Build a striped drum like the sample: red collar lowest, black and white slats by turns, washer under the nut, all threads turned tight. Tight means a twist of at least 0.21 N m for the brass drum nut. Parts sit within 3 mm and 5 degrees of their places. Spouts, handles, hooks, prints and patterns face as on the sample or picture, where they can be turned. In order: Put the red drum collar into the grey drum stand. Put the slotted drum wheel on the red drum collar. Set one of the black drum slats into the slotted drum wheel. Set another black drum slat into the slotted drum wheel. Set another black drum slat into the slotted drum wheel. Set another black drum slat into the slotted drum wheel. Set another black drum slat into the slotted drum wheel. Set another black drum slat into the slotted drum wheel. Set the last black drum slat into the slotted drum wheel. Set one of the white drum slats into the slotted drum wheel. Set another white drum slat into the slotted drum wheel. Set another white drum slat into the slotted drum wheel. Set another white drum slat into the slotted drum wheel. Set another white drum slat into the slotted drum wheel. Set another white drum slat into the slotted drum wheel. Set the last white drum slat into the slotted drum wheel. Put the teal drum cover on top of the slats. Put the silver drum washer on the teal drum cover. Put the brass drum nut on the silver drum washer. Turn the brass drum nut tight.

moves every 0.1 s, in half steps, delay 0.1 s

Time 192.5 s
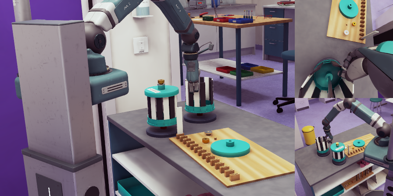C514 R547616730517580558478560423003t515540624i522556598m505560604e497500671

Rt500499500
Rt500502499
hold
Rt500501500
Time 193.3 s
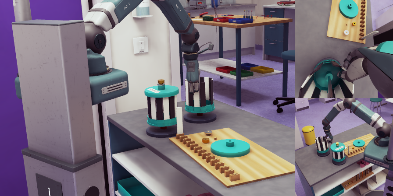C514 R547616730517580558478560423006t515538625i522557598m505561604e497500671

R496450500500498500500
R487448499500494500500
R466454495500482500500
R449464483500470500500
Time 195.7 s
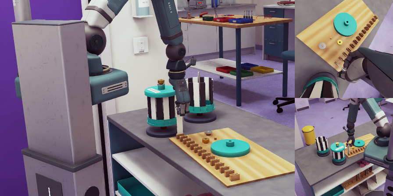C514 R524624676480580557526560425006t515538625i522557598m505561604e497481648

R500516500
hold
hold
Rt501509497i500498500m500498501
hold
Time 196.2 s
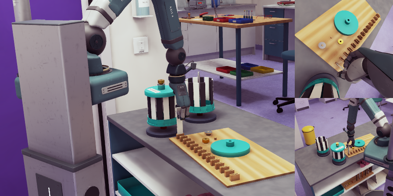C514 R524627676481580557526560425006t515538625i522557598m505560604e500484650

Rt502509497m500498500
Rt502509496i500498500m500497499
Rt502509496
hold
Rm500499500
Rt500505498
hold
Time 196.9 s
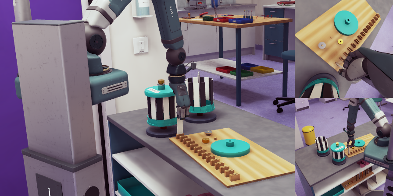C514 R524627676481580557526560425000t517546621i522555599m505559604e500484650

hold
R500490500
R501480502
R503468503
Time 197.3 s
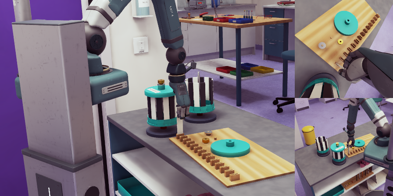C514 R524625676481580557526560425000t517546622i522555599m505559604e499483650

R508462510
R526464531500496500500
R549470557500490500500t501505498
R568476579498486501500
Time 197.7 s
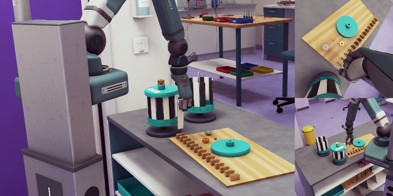C514 R527618680480580557528560425000t517546621i522555599m505559605e496479648

R579476592500484500500
R585476599500484500500
R585476599500486500500
R585478599500486500500
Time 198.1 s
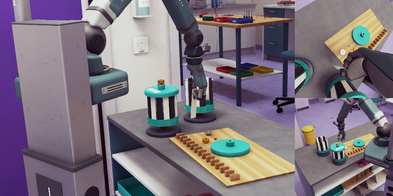C514 R543613699473580554535560428000t517546621i522555599m505559605e499485654

R585478597502486499500
R575478594501488497500
R562480588501488497500
R538488569501490497500
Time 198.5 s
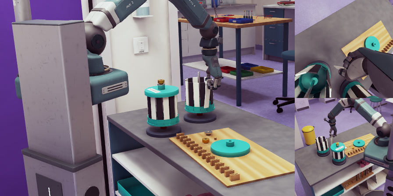C514 R559609718468580551542560432000t517546621i522555599m505559605e505497661

R517496547502494499500
R505500524
hold
R500498500502500499500
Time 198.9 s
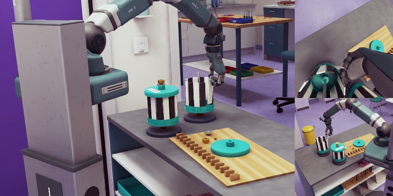C514 R563608727466580549545560434000t517546621i522555599m505559605e507505666

hold
R500500500
R496506506500502500500
R493510511500504500500
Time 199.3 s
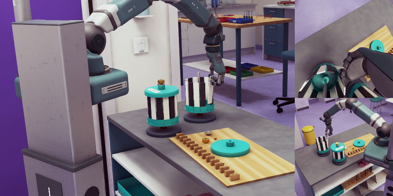C514 R563608727466580550545560434000t517546621i522555599m505559605e507505666

R495508508
R497506503
R500508500
R500512500
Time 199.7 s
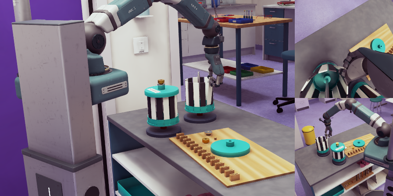C514 R562610728467580550544560433000t517546621i522555599m505559605e506506667

R497514503
R492514507
R488512513
R485510516
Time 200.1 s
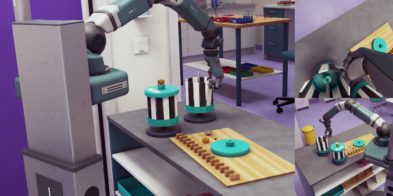C514 R561613729467580550544560433000t517546621i522555599m505559605e507508668

R490512512
R493516505500502500500
R495512498500510500500t500505498
R489504493500520500500
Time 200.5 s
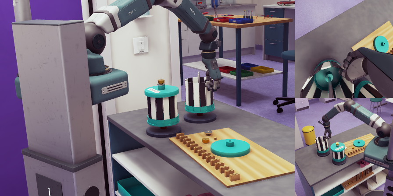C514 R559615731467580550544560433000t517546622i522555598m505559604e506509670

R479498491500536500500
R472498489500546500500
R476498492500542500500
R483500495500530500500
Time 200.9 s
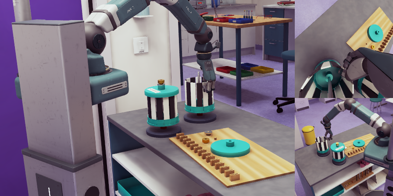C514 R555616729482580557524560424000t517546622i522555598m505559604e504505669

R493500498500516500500
hold
R500500500
hold
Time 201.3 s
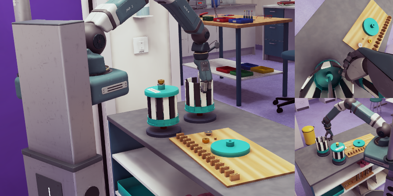C514 R554616729488580559516560422000t517545622i522555598m505559604e502503669

Rt498492503i500499500m500499500
Rt498491503i500499500m500499500
Rt499491503i500501500m500501500
Rt499493502i500501500m500501500
Rt500498500
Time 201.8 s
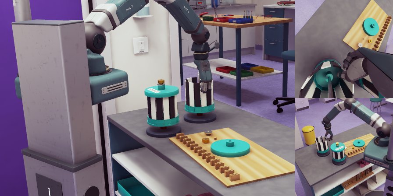C514 R554616729488580559517560422005t515537625i522554598m505559604e502503669

Rt500501500
Rt500503499
hold
hold
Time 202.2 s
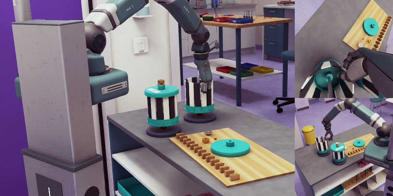C514 R554616729488580559517560422005t515537625i522555598m505559604e502503669

hold
hold
R500488500
R500474500
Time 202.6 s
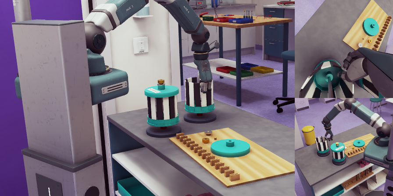C514 R554616729488580559517560422004t515538624i522555598m505559604e502503669

R500454500
R499444498
R500448500
R500464500
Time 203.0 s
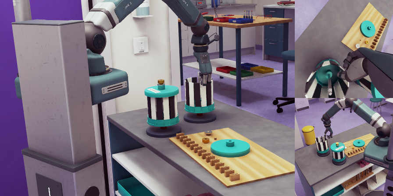C514 R554606729488580559517560422004t515538624i522555598m505559604e500498667

R500482500
hold
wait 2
Rt500499500i500501503
Rt500488503i500508516m500505506
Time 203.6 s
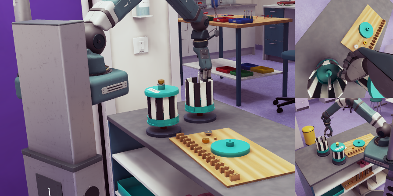C514 R554603729488580559517560422004t515538624i522555598m505559604e499496666

Rt500471503i500528527m500515513
Rt500459500i499541523m499532520
Rt500461496i499541509m499537515
Rm499530507
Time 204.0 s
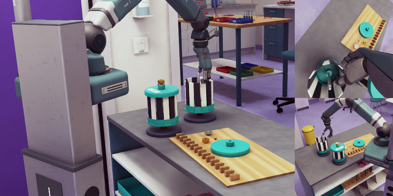C514 R554603729488580559517560422049t515514627i522581625m505574618e499496666

Ri500510497m500518500
Ri500503499m500508500
hold
hold
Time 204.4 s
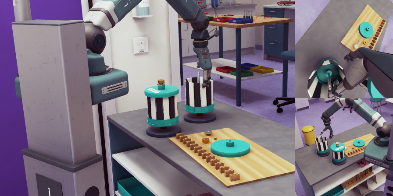C514 R554603729488580559517560422096t515488623i521606624m504606625e499496666

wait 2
R503504486501494497500t500514501i500489501m500492499
R505512468505484496500t500517501i500486501m500488499
R511522438507470491500t500516501i500486500m500489500
R514532412510458486500t500514500i500489499m500487500
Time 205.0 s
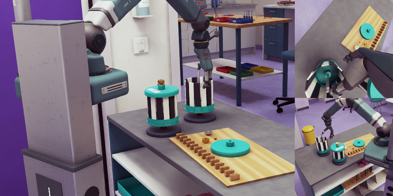C514 R554604726486579559521561424084t515499624i521596626m504599625e500495664

R519538389509448479500t500512500i500488500m500487500
R519542378506444475500t500506500i500493500m500488500
R519544373502442471500t500505500i500494500m500494500
R519544373497442469500i500496500m500495500
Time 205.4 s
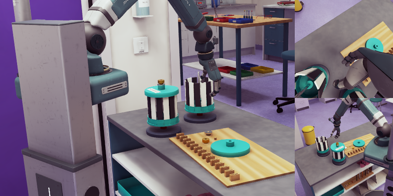C514 R557611705476578557554560440055t515513624i521582625m504584625e503489654

R521544371494444466500t500501500i500499500m501500500
R519544372489446466500t501506500i500496500m500498500
R519544372482446464500t501502500i500499500
R517544374478446463500t501508500i500494500m500497500
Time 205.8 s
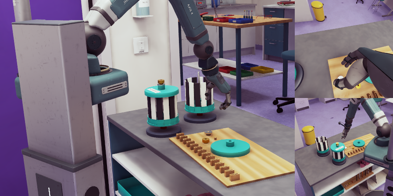C514 R560619682474585546582545463050t515515624i521579625m504581625e508488643

R517544374472448464500t500498500i500501500m500498500
R516544375468452465500i500501500
R515544384467456468500
R512544400468462471500
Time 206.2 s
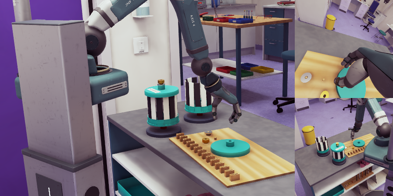C514 R564630653487597519599514496045t515518624i521577625m504578625e515492633

R509540431476474481500
R504532460486486490500
R502520482
hold
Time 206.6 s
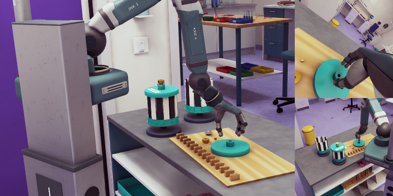C514 R567638637499600501599501514047t515516624i521578625m504578625e522499626

R499500498499500498500
hold
hold
R502506499
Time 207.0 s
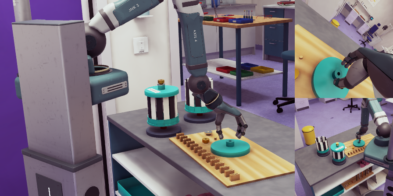C514 R567639636500600500599500515047t515516624i521578625m504578625e522500626

R502514499
R500524500
R500528500
R499526498
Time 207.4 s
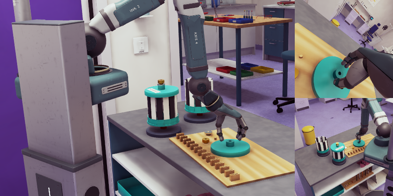C514 R567642636500600500599500515047t515516624i521578625m504578625e524502626

R500518500
R500510500
hold
hold
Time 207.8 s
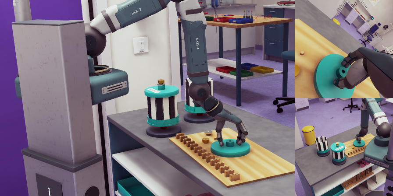C514 R567646636500600500599500515047t515516624i521578625m504578625e526506626

Rt500506500i500494500m500494500
Rt500512500i500488500m500488500
hold
Rt500511500i500489500m500488500
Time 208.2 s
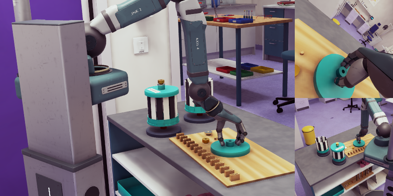C514 R567646636500600500599500515034t515522624i521571625m504571625e526506626

Rt500510500i500496500m500495500
Rt500499500i500501500m500498500
Rt501505498i500498499m500499499
Rt502510497i500493498m500497498
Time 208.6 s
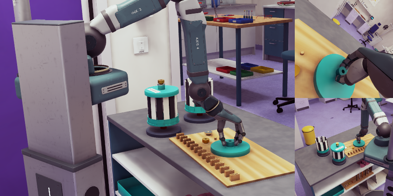C514 R567646636500600500599500515025t514525625i521566625m504565626e525506626

R500502500500502500500t502516496i500490498m500495498
R500496500i500491498
R501488502500500500500t501513497i499492498
R499472509500498500500t501511498i499493498
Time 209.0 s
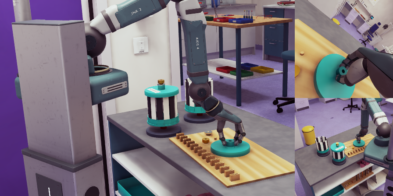C514 R567645636500600500599500514023t515527624i522565625m504565625e525506626

R496456523500494500500t501510498
R489440551500488500500
R484430578500482500500t501512497
R483422594500478500500t501514496i500491497
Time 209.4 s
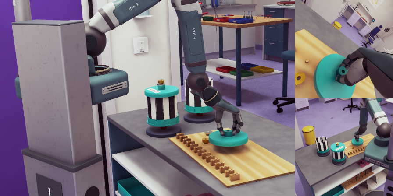C514 R565636643500600500598500520023t515527624i521565625m504565625e521498629

R482420601500476500500t501515495m500495498
R481422605500476500500t501515496
R478424608500476500500
R477428611500476500500m501494498
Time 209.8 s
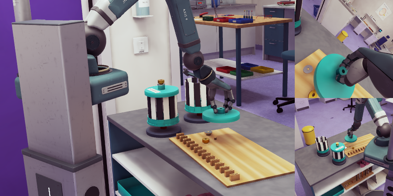C514 R562620663500600500593500537022t515527624i521564625m504565625e509486637

R478430613500476500500
R478434615500476500500
R477438617500476500500
R475442618500476500500
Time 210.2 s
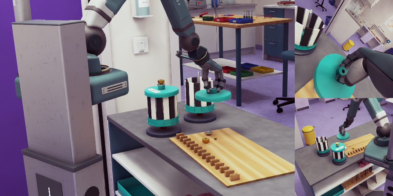C514 R558606686500600500585500552023t515527624i522564625m504565625e497478643

R475444618500478500500
R478446619502480499500
R479450621502480499500
R482456624500480500500
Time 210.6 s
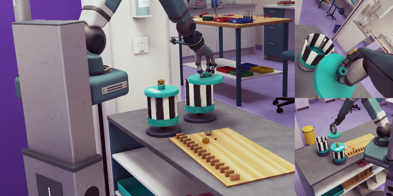C514 R554595709500600500576500565023t515527624i522564625m504565625e490476649

R484464625500482500500
R491476621502484499500
R495492608502486499500
R497508578
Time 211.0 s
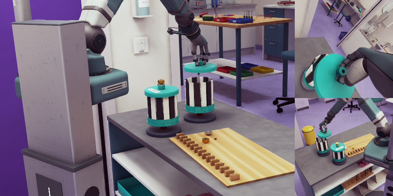C514 R551588734500600500567500574023t515527624i522564625m504565625e488480657

R498518546500496500500
R498514518500498500500
hold
R500498500502500499500
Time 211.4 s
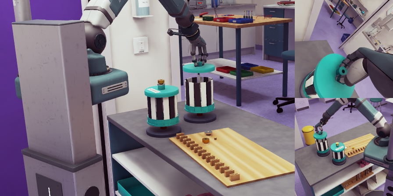C514 R551591743500600499564501577023t515527624i522564625m504565625e490486664

hold
R499500498
R497504499499498498500
R497508497500496496500
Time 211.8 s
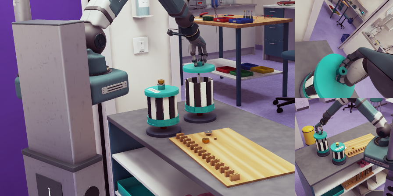C514 R551591743500600500564500577023t515527624i522564625m504565625e490486664

R497512499
R499514498
R500516500
R500516500
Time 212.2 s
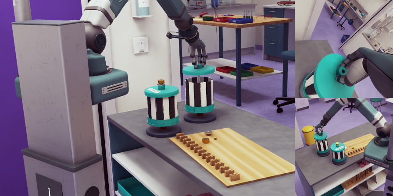C514 R551593742502600500563499578023t515527624i522564625m504565625e490486664

R500514500
R500514500
R500518500
R500522500
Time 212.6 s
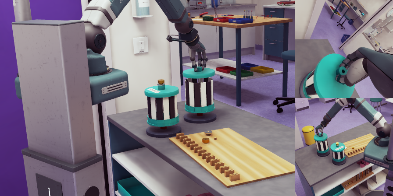C514 R551597742502600500563499578023t515527624i522564625m504565625e491488665

R499530498
R499534498
R500528500
R500518500
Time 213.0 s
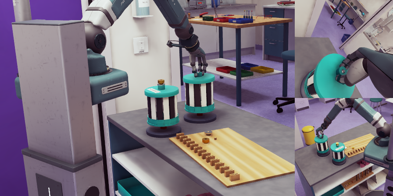C514 R551603742502600500563499578023t515527624i522564625m504565625e493491667

R500508500
hold
R500500500
hold
Rt501511497i499493498m500496498
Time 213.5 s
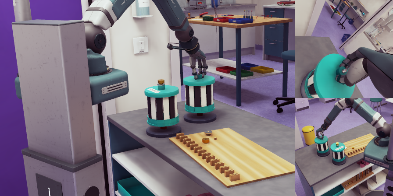C514 R551605742502600500563499578023t515527624i522564625m504565625e494492668

R500500500498500501500t500504499i500498499m500499499
Rt500499500i500501500m500501500
Rt500497500i500503500m500503500
R500498500t500495500i500505500m500505500
R500486500t500489500i500512500m500513500
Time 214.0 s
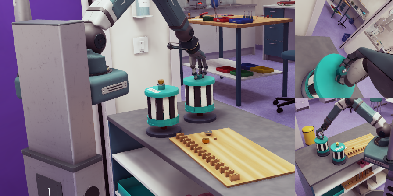C514 R551605742501600500563500578026t515525624i522566625m504566625e494493668

R500472500t500492500i500510500m500510500
R499454498
R501444491
R501456463500504500500t501500500
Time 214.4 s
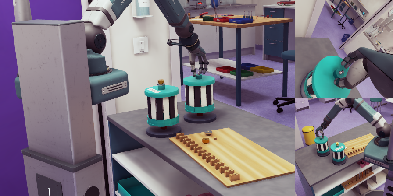C514 R551600742501600500563499578046t515516624i521577625m504577625e492490666

R502480429500510500500
R504518401501514502500
R505548385501516502500
R505574385499516503500
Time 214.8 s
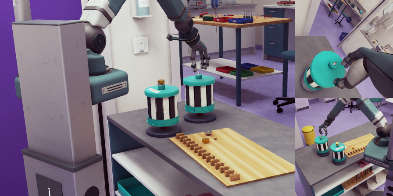C514 R551596730501600500567499574046t515516624i521577625m504578625e490482659

R504586390498516501500
R504594394500518500500
R504598396500518500500
R505598398500518500500
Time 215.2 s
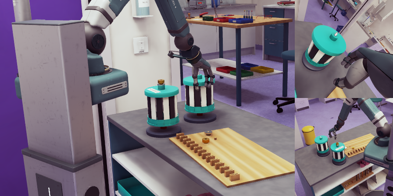C514 R551612707501600500576499565046t515516624i521577625m504578625e497485656

R504598401498518501500
R504598407498518501500
R504592419500516500500
R503572444500512500500
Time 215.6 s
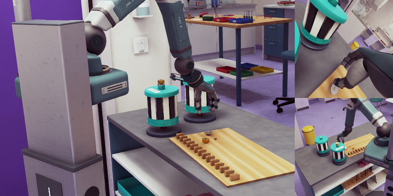C514 R552633688500600500583500555046t515516624i521577625m504578625e509496654

R501548468
R501524485
hold
hold
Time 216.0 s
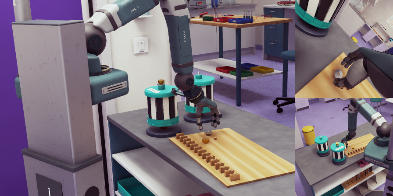C514 R552644680500600500586500550046t515516624i521577625m504578625e515504654

hold
R502510499
R503522501
R503528501
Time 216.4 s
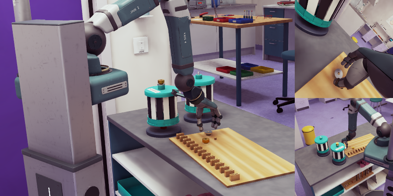C514 R552645679500600500586500551046t515516624i521577625m504578625e516505654

R502526499
R499516498
hold
hold
